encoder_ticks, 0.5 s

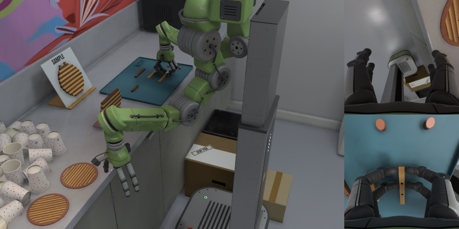R joints 17 -25 76 52 133 129 -64, 451 -314 8, 0 0 -100, -100 0 0, 14, tips 19 -15 130, 18 15 131, -18 15 131, -18 -15 131. L joints 62 -25 68 71 118 151 -154, 251 517 43, 0 0 -100, 87 -50 0, 126, tips 18 74 147, 18 -74 147, -18 -74 147, -18 74 147. Torso joints 770. Base. Camera -308 1288 940, 34 -75 -56, -92 -40 -3
2246,1760,2918,2637,3566,3516,1323,14,19,-15,130,18,15,131,-18,15,131,-18,-15,131,2754,1758,2824,2856,3388,3762,294,126,18,74,147,18,-74,147,-18,-74,147,-18,74,147,770,0,0,2048

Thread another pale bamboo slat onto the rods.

2246,1762,2917,2636,3566,3516,1323,0,19,-9,130,18,7,129,-18,9,130,-18,-9,130,2753,1758,2823,2856,3388,3762,294,126,18,74,147,18,-74,147,-18,-74,147,-18,74,147,770,0,0,2048
